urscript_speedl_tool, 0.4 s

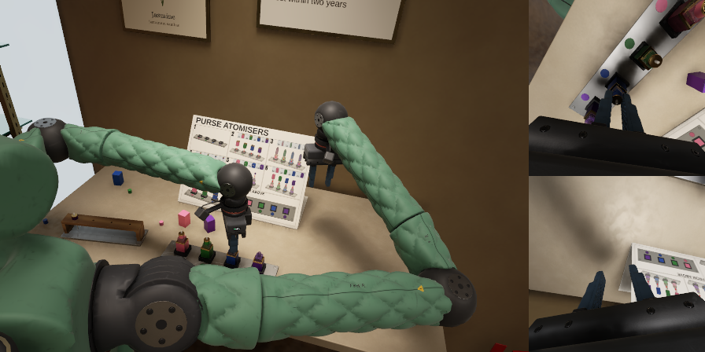R 203 606 915, 0 100 0, -99 0 -16, 40. L -41 706 737, 0 100 0, -22 0 98, 16. Base. Camera 1638, 3 54 84, 100 -6 0

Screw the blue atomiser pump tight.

speedl(in_tool([0.000, 0.000, 0.000, 0.00, 0.00, 0.00]), a=5) # right
rq_move(162) # right
speedl(in_tool([0.001, -0.001, 0.000, 0.00, 0.01, -0.39]), a=5) # left
rq_move(184) # left
set_base([0.000, 0.000, 0.000])
